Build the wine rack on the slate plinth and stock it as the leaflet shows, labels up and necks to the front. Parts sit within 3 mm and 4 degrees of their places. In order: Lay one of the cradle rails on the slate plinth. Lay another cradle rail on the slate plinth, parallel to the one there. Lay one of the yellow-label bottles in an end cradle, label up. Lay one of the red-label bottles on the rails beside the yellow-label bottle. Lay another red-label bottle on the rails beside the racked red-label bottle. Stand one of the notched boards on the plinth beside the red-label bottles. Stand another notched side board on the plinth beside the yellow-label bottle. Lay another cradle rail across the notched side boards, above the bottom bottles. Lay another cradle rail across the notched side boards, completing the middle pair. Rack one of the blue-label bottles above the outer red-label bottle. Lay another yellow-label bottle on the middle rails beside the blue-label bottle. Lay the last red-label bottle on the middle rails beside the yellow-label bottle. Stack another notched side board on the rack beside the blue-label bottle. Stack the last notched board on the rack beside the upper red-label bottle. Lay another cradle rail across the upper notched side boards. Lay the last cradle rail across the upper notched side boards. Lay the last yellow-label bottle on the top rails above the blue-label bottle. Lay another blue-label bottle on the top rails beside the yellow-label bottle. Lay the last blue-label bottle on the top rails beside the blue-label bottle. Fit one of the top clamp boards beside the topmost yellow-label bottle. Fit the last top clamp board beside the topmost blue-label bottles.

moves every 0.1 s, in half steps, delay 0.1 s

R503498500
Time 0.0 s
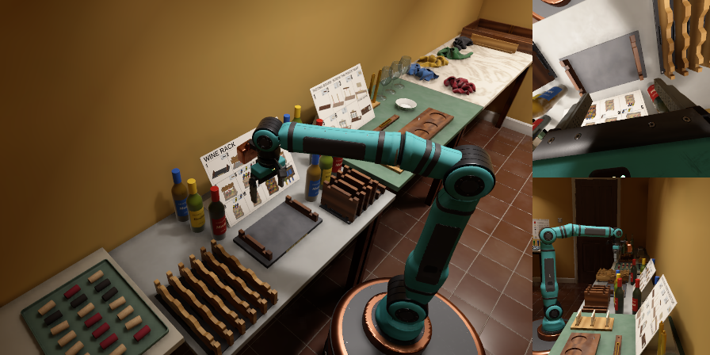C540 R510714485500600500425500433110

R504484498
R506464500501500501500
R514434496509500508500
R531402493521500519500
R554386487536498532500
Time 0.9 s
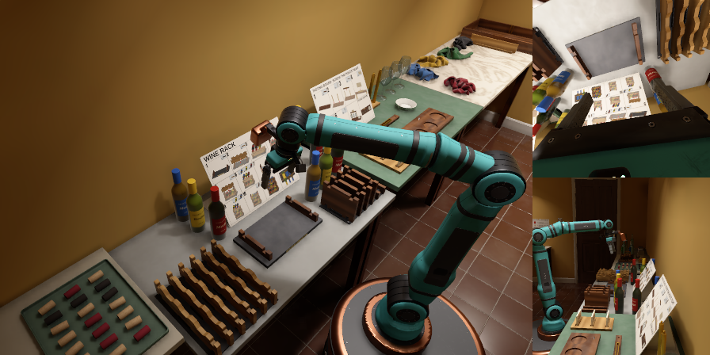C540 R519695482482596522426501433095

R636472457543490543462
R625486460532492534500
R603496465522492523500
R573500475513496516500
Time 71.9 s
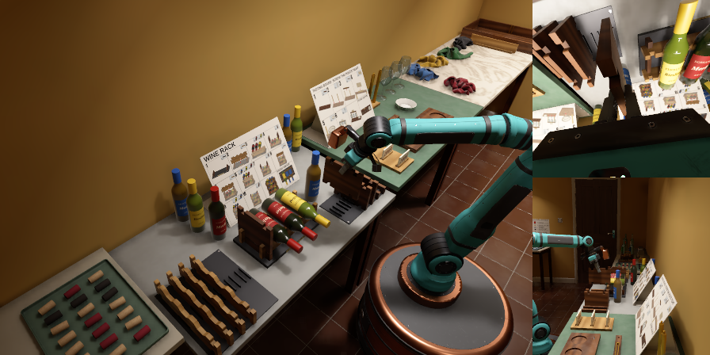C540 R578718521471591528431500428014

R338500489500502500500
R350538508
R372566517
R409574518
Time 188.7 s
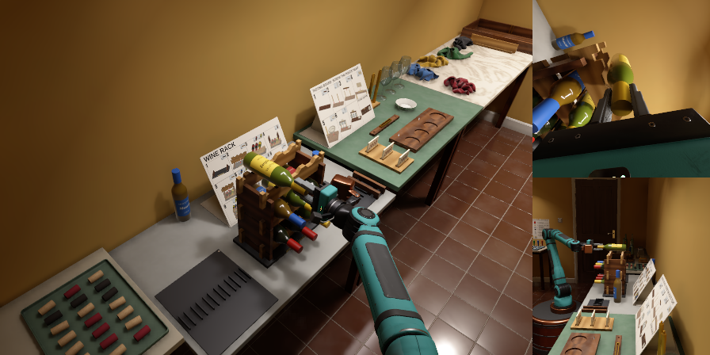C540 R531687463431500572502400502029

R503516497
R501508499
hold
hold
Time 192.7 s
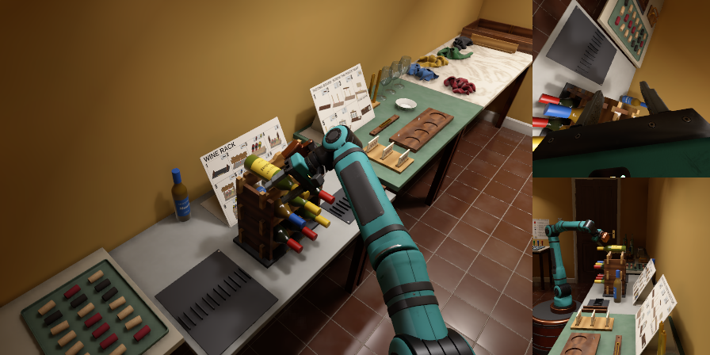C540 R512681447429569487432427490064

R357522559525414449500
R359530569529410455500
R361536580532406462500
R364540590531404470500
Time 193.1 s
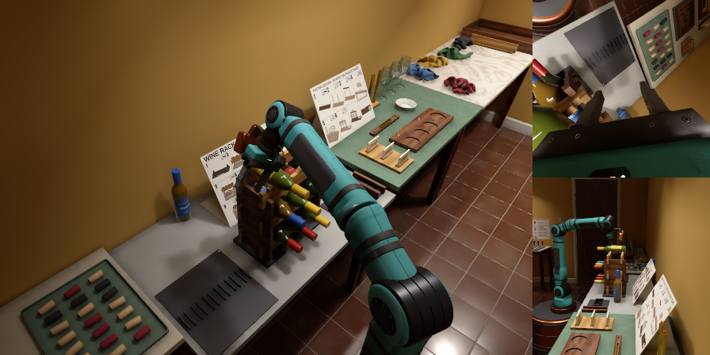C540 R492684456460587472427451452064

R366544599531402476500
R370548607531400483500
R372550614531400488500
R375552618529398494500
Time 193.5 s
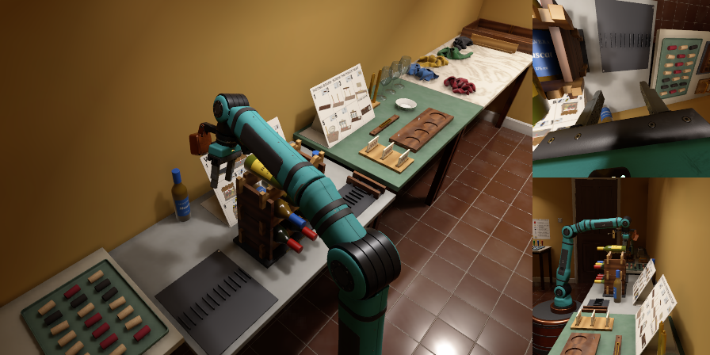C540 R472690470487596474455471415064

R377554622526398497500
R377556626525398501500
R377558628522398504500
R381558627522400507500
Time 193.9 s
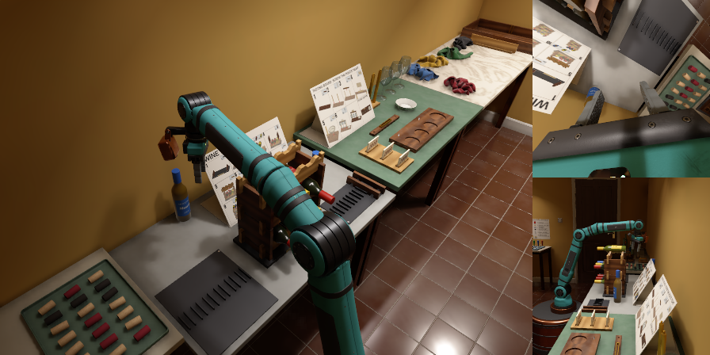C540 R453698488501599485504485401064

R385556624519402507500
R395554616517410507500
R413546594512426508500
R437538569510446506500
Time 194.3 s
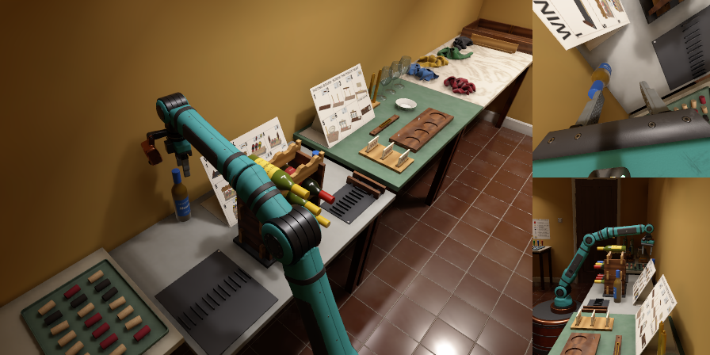C540 R436707507502600496552495415064

R463522539506468505500
R483510520
hold
hold
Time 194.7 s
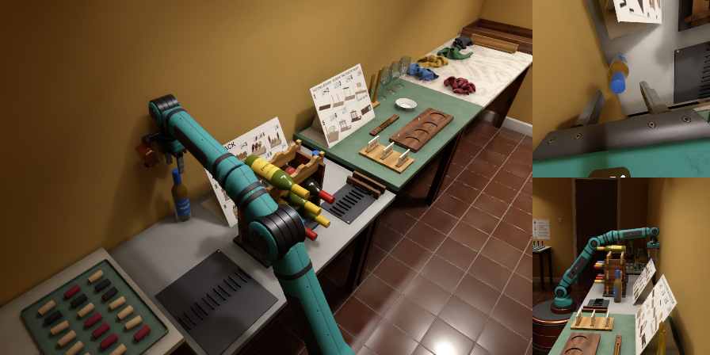C540 R428712516500600500571500429064

hold
hold
R501520499
R503544497
R503570497
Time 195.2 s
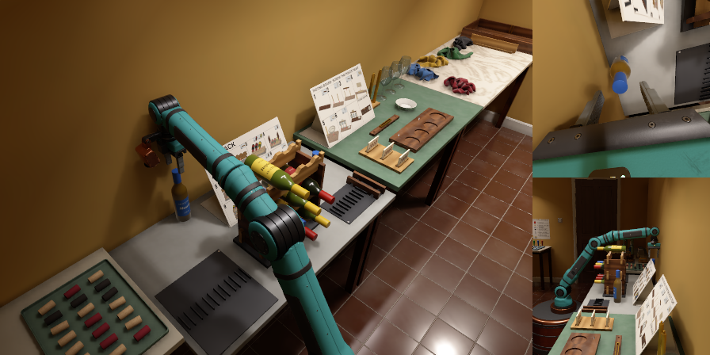C540 R427713516500600500571500430064

R503580497
R501572499
R501554499500500500460
R501532499500500500460
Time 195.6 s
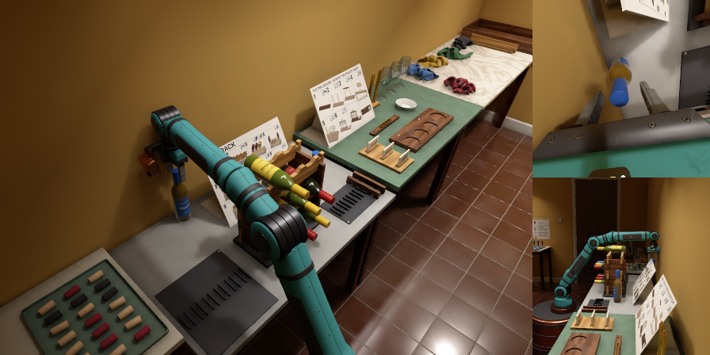C540 R428723516500600500571500430064

R501514499500500500460
R501504499500500500471
R501500499
R501482499
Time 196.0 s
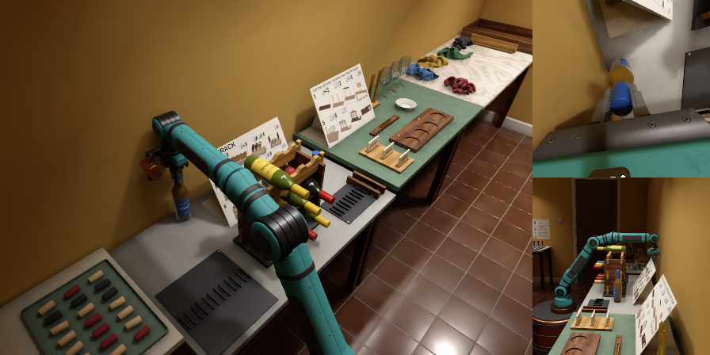C540 R428727516500600500571500430029

R501458499
R503424497
R506394494500502500500
R518396482497514500500
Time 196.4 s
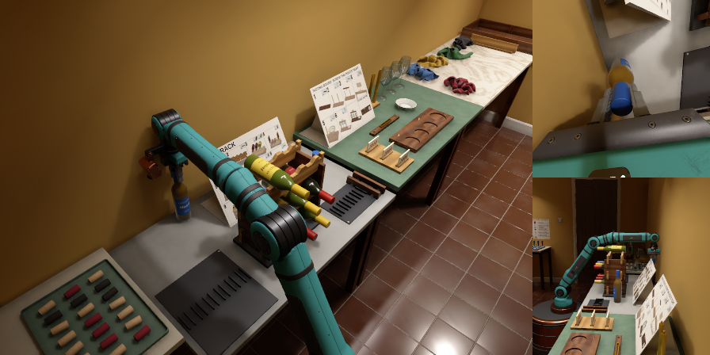C540 R427724516501600500571499430029

R533416468494532497500
R555438447490552493500
R572450430485568489500
R581458421482578491500
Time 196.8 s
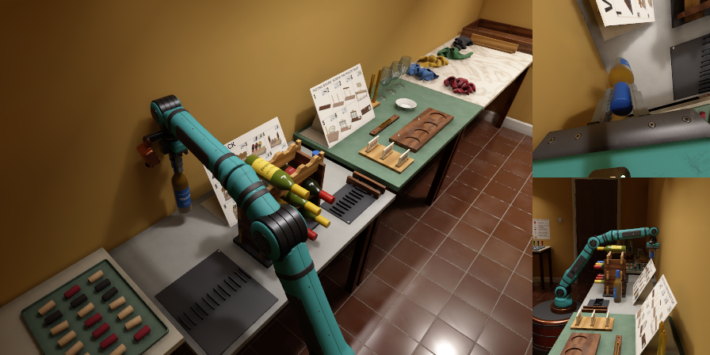C540 R432710512502600496559495419029

R585460415479584491500
R586462414477586492500
R585462415476588495500
R585462415474586497500
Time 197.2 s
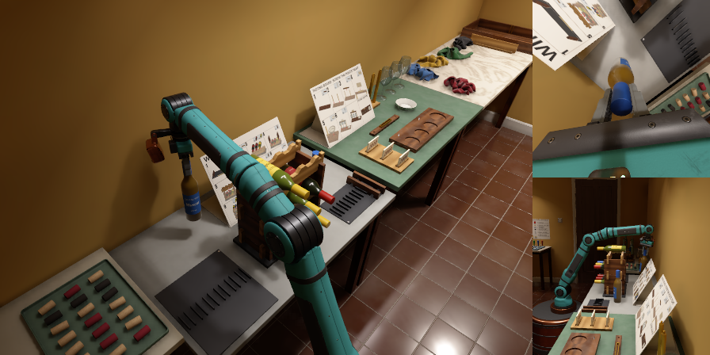C540 R443706501503599485526485405029

R583462418474586500500
R585460419472586503500
R583458420472586506500
R584454424471584509500
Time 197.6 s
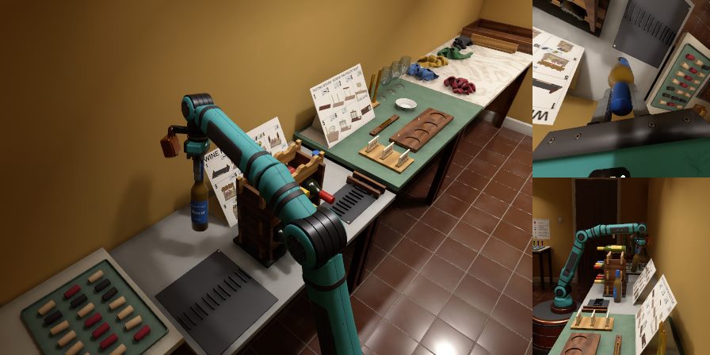C540 R455701489494596472483472406029

R584450427471584513500
R585444434468582518500
R586438441467580523500
R587426450466576532500
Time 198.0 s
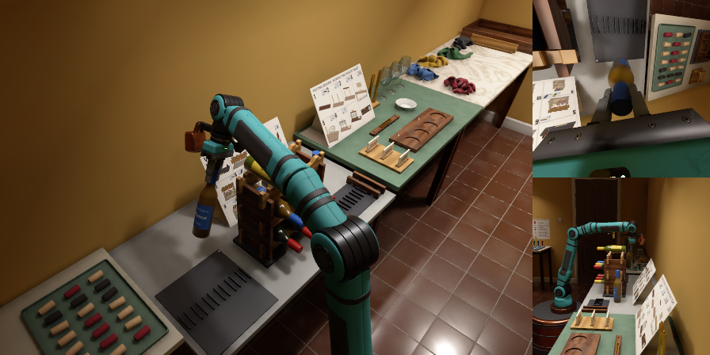C540 R467695478474590465448456427029

R589414462466574538500
R591402472469570545500
R595394484472570547500
R597394492478568550500
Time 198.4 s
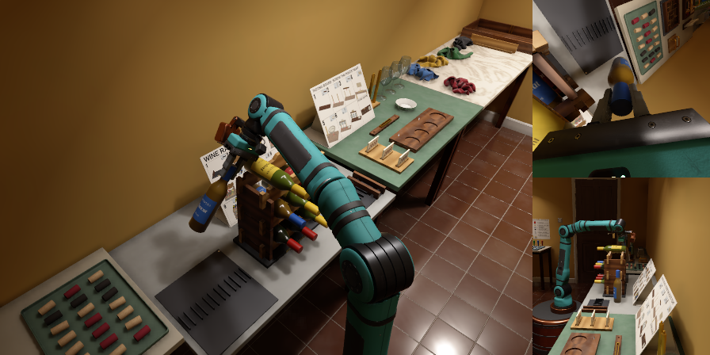C540 R479684472445577467435436459029

R602396498481570551500
R607408501488570553500
R613420504493572552500
R623438507498574551500
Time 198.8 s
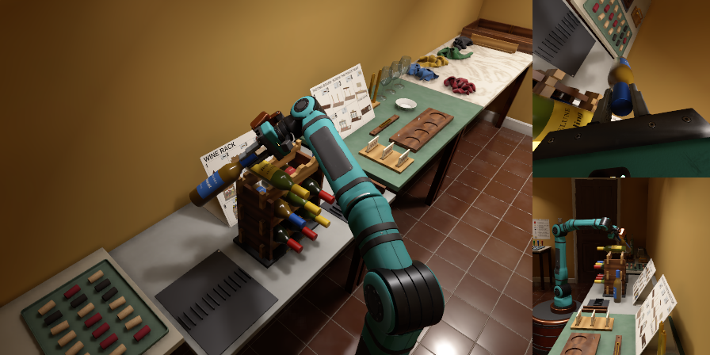C540 R494670471419556485445417489029

R630454511503574549500
R636472513508576548500
R642488517513576549500
R646510519517576548500
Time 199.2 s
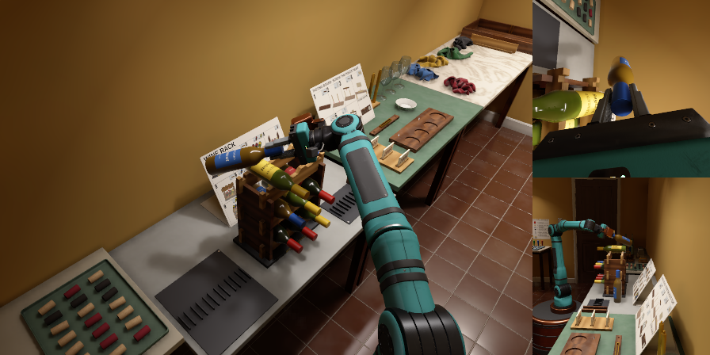C540 R515662473408532524469405507029

R649532519521574544500
R637564518521568537500
R617588513520556530500
R581592507515540519500
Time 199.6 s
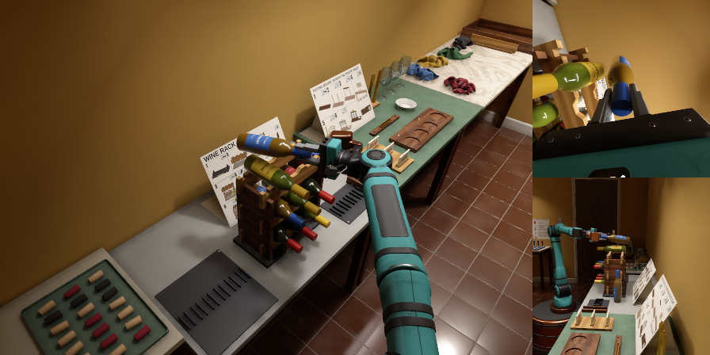C540 R533665476417511555491401506029

R549582504510522513500
R524554501
hold
hold
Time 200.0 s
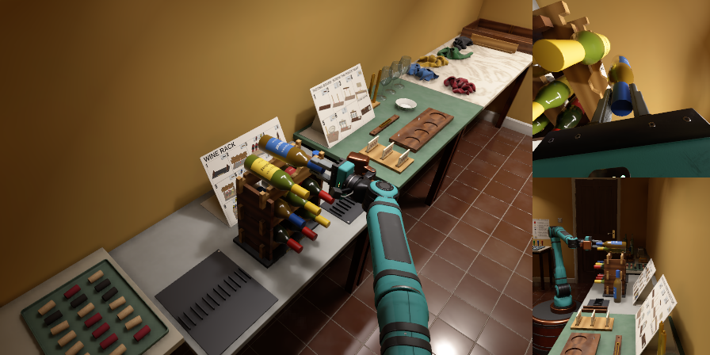C540 R543678477428502569499400502029

hold
hold
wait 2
R500494497506500505500
R500494497506500508500
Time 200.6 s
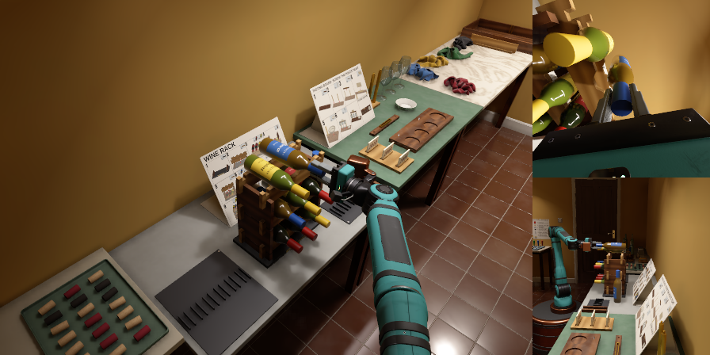C540 R544680478428502569498400502029

hold
hold
hold
R501494496505500505500
hold
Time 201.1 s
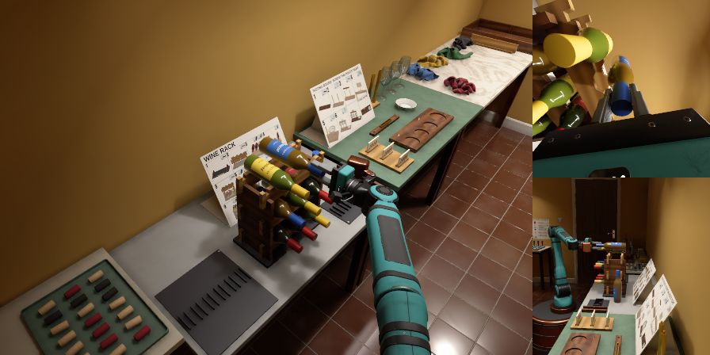C540 R544680477428501569500400501029

hold
R502504496502502506500
R504514498500502508500
R506526497499502510500
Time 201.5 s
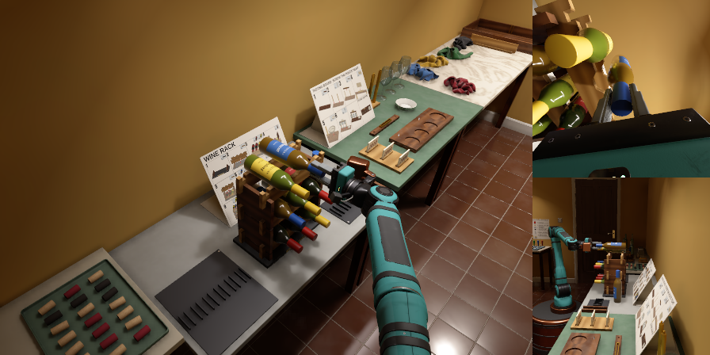C540 R544681477428500570500400501029

R506530498498502512500
R506532498
R503532497
R503528497
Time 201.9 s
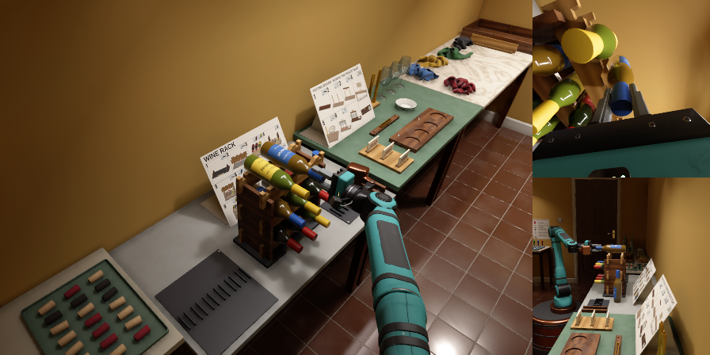C540 R544686477429500570504400504029

R501522499
R501512499
hold
hold
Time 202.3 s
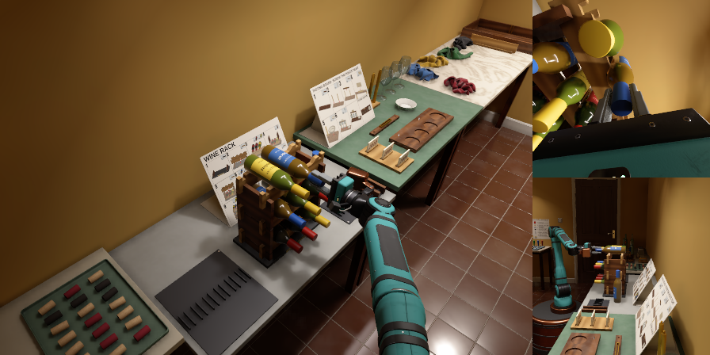C540 R545690477429499571505400503029

hold
R499500497497498498521
hold
hold
hold
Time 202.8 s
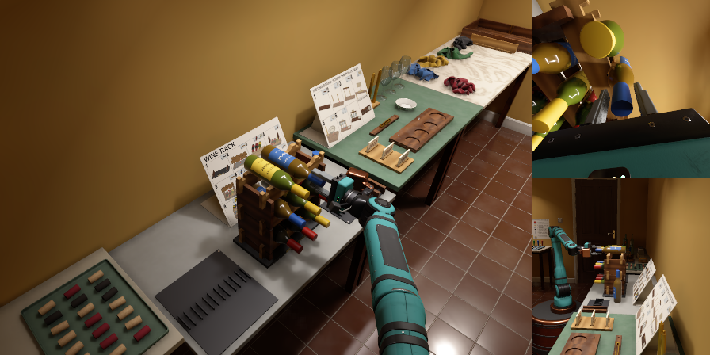C540 R544690477429500571504400504050

R504498496500500500500
R517498483
R536498468
R563498453495500494500
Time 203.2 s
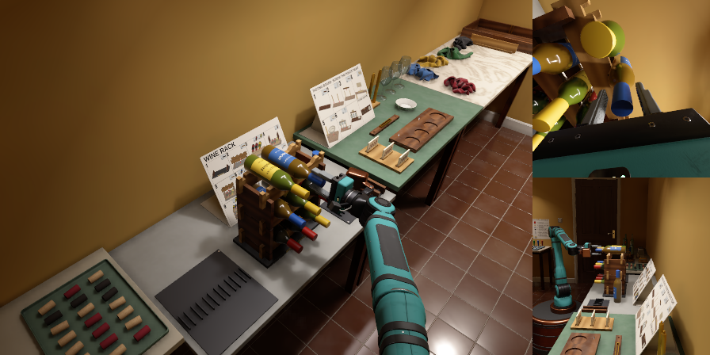C540 R545690477429500570504400504050

R585498449488498486500
R604500468472494474500
R612502496458492461500
R602504541446490451500
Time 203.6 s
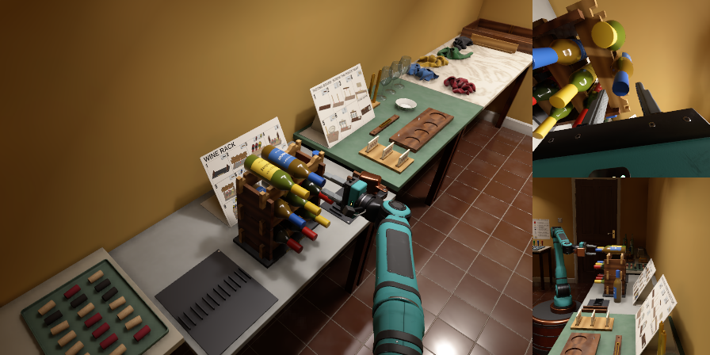C540 R555690470429507570499400509050

R581504581438490443506
R551504617435490437500
R525502642437490436500
R504498655441490439500
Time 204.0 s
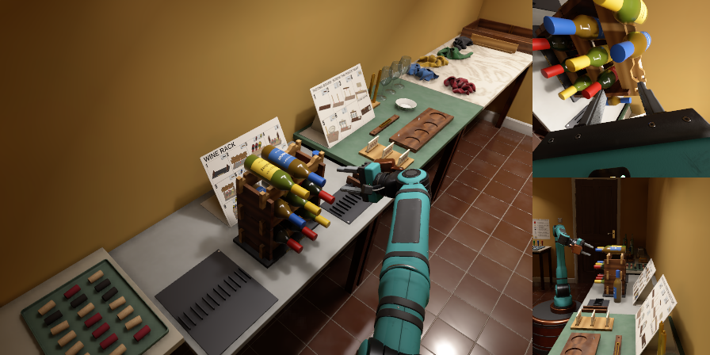C540 R567690478432544558473410535056

R488496662444490443500
R478496662445490444500
R473496660447492446500
R470502654449492449500
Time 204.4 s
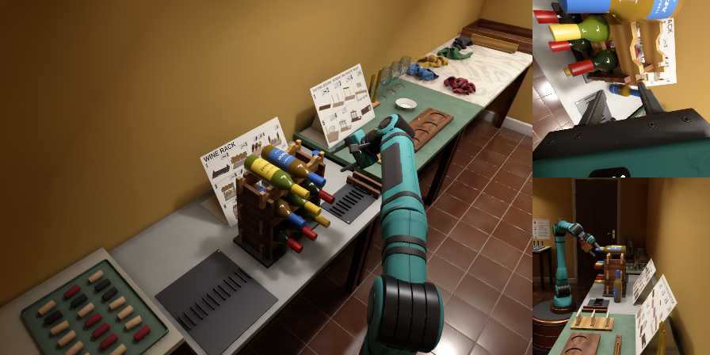C540 R567691502447577536447437556056

R468510647453492451500
R466528644455490455500
R466548640455490457500
R468572628460492461500
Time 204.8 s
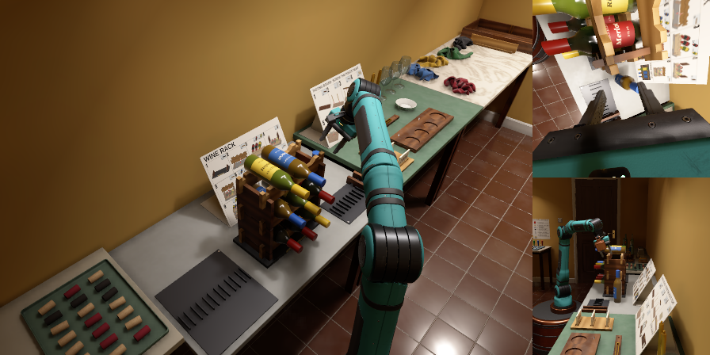C540 R562692527472595509430473566056

R471588612464492468500
R478588583475494476500
R486576553485496487500
R493552525493498493500
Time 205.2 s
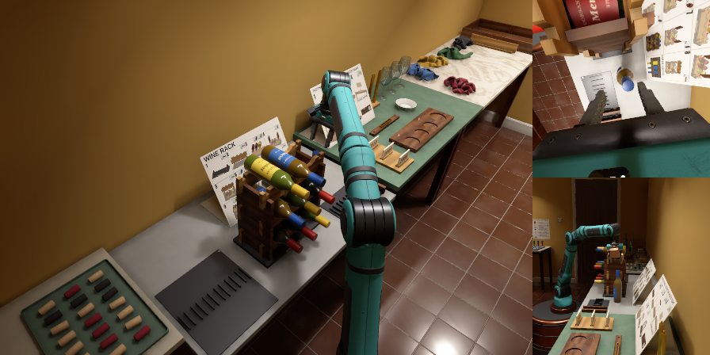C540 R558705544488599491425497566056

R497528508
hold
hold
hold
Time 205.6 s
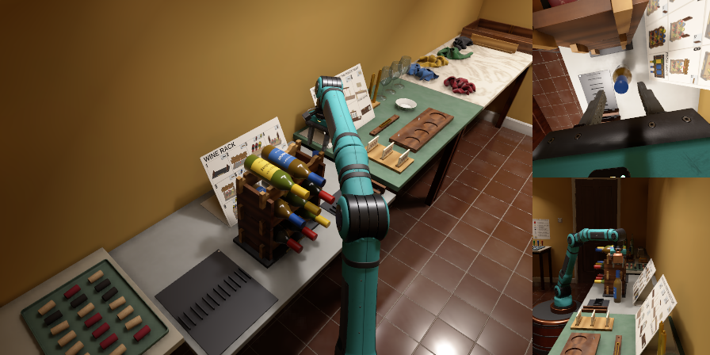C540 R557710546490599489425500566056

hold
R499520496
R499544496500502500500
R499570496
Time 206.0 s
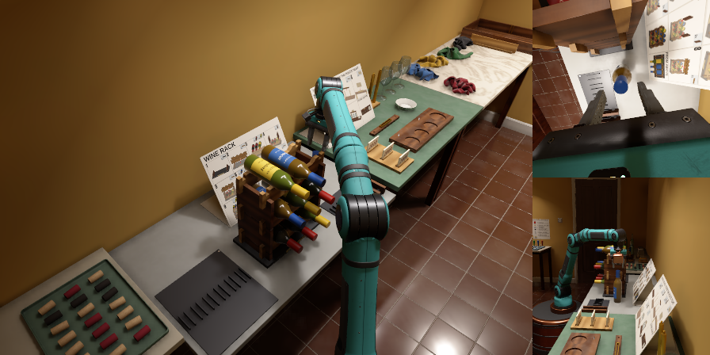C540 R557711547490599489425500566056

R500580497
R502572496
R502554496
hold
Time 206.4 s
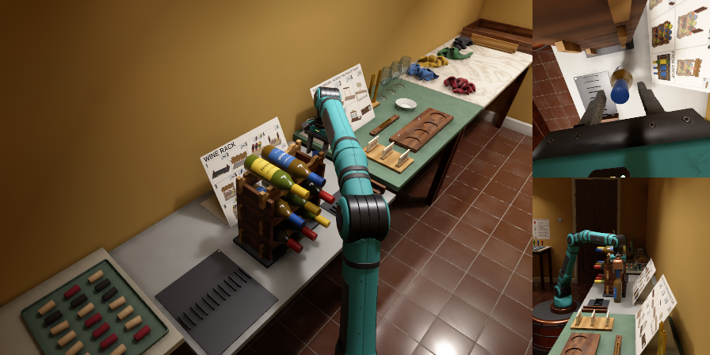C540 R557722547490599489425500567056

R500512497500500500460
R500502497500500500460
R500498497500500500460
R500498497500500500471
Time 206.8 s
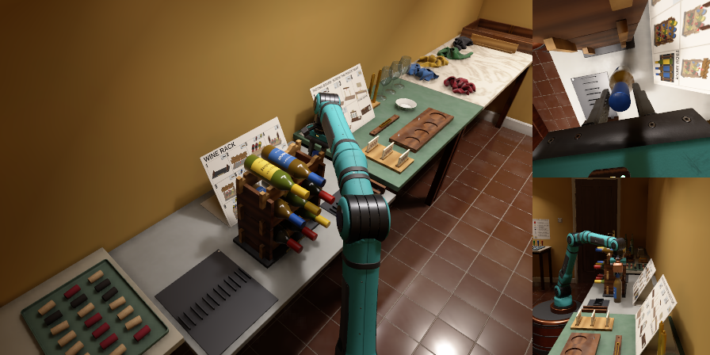C540 R558726546490599488425500567029

R500494497
R500474497
R500450497
R499414496
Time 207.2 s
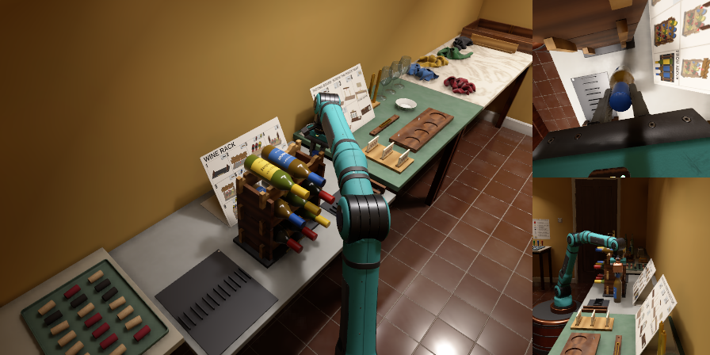C540 R558724546490599488425501567029

R502392493501504499500
R515394484499520496500
R531418472493538493500
R548440458488558490500
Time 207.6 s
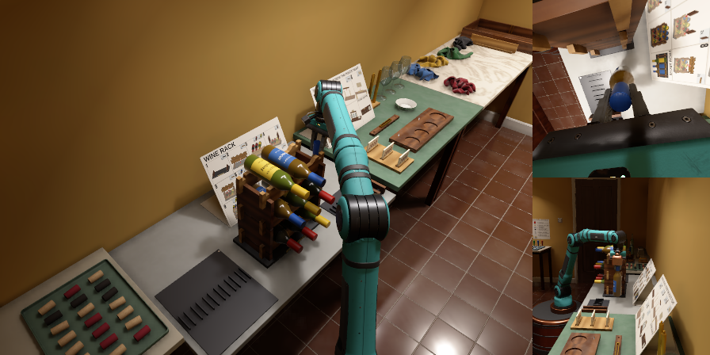C540 R558712546491599488428502570029

R562458448484574487500
R566466443480582486500
R569472438479588488500
R569476440475588491500
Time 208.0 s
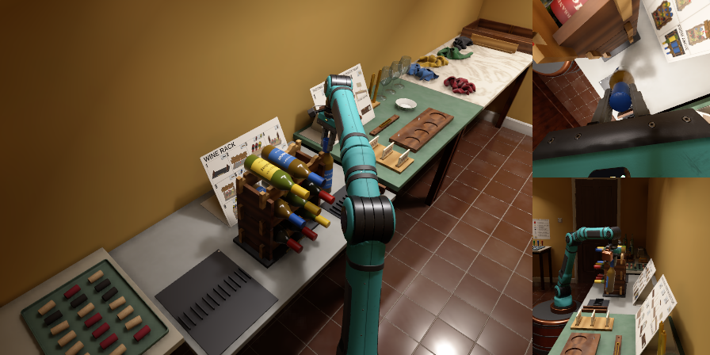C540 R568706537491598482463514592029

R569480441476590495500
R570482442474590497500
R567486446474590498500
R566492448474590501500
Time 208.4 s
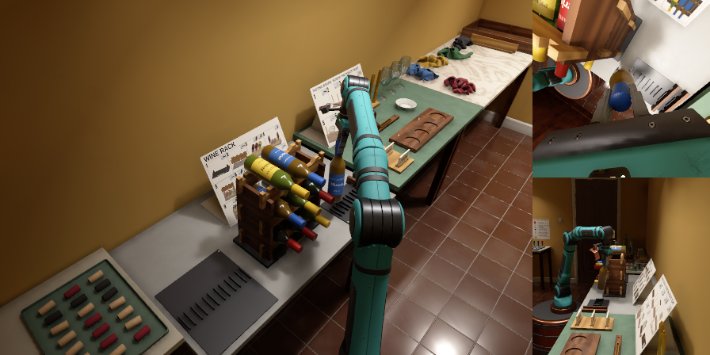C540 R577704530484596476502524597029

R564498451474590504500
R564502455477590507500
R565506460478588509500
R565514468478588510500
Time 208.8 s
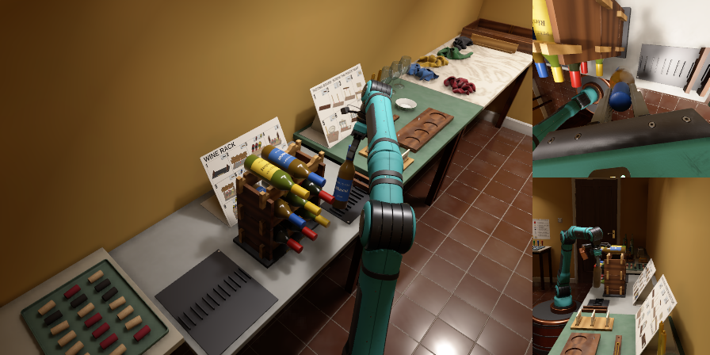C540 R586704523470592475544536582029

R565522472479588512500
R564528478481588518500
R562530481481588521500
R561526485483586527500
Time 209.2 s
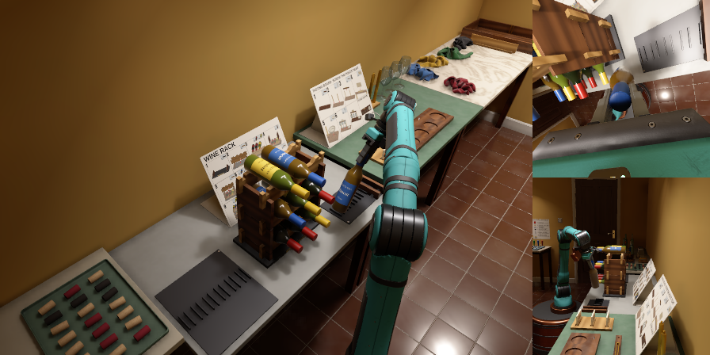C540 R596708520455588484572547552029

R559518485483584534500
R557500483486580542500
R554480479490576552500
R550454473497572557500
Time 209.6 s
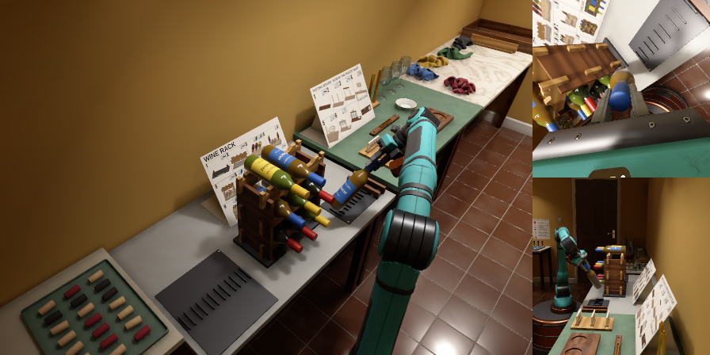C540 R604712518437578502577562514029

R543434465502568563500
R534416459509564564500
R524404453515560567500
R507394447523558568500
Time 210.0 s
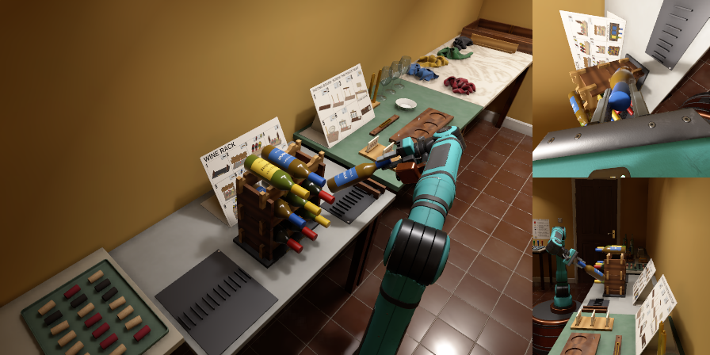C540 R610704514421555529555583491029

R488388441528556566500
R453388434533554560500
R418392430535552554500
R383410430531546544500
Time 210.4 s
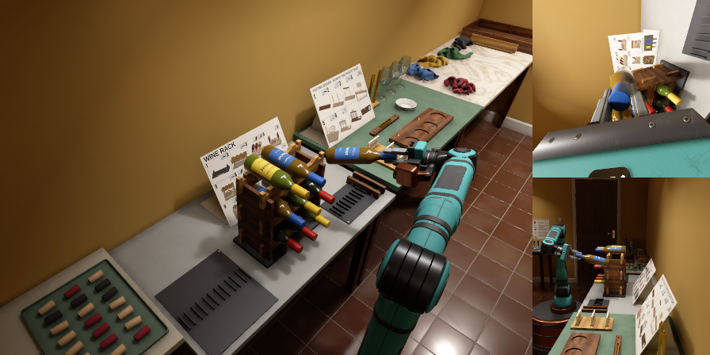C540 R606686505423520561519598493029

R355430433525538534500
R337452438518530524500
R328468443511522516500
R327484446509516512500
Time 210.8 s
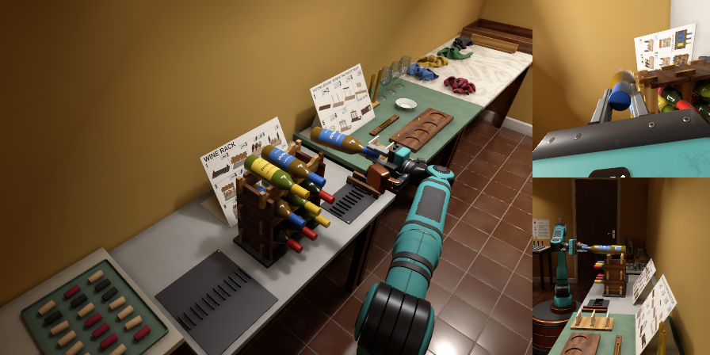C540 R588679498434504575506600500029

R335494453505510508500
R362504461505506505500
R396510471503502503500
R435510481
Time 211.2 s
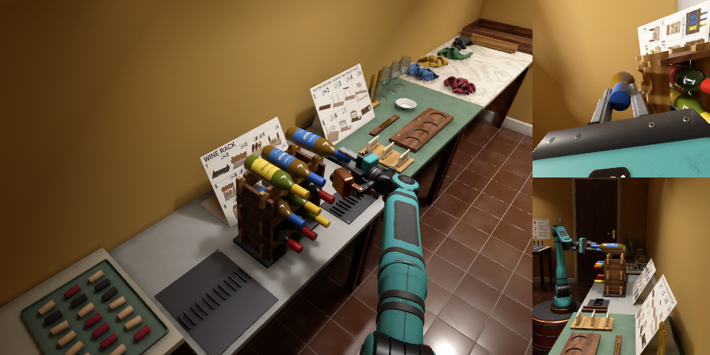C540 R565678492440502580503600500029

R466504488
hold
hold
R498492496506500506500
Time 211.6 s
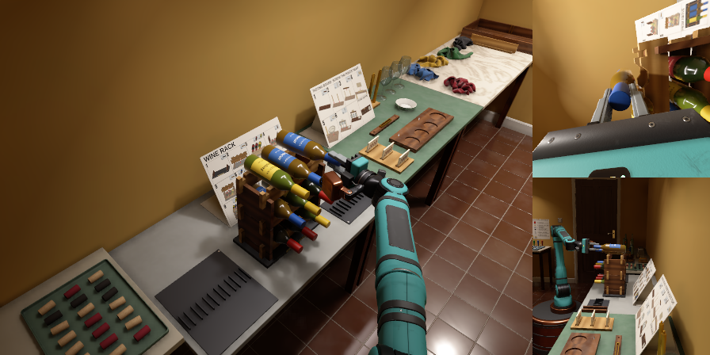C540 R559680490439503579504600500029

hold
R500492498507500509500
hold
hold
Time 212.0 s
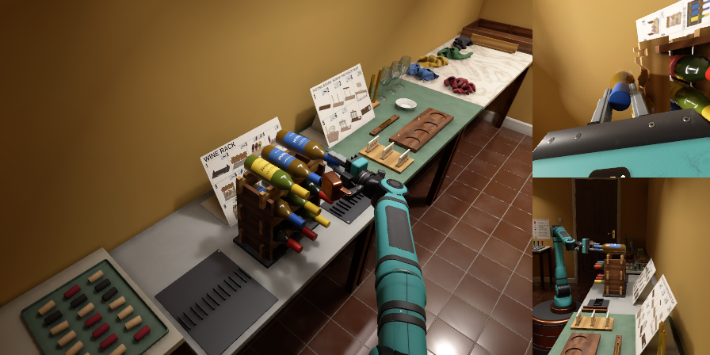C540 R559680490439501579503600501029

hold
hold
R501504498506502506500
R503516499504504508500
R503526500502506507500
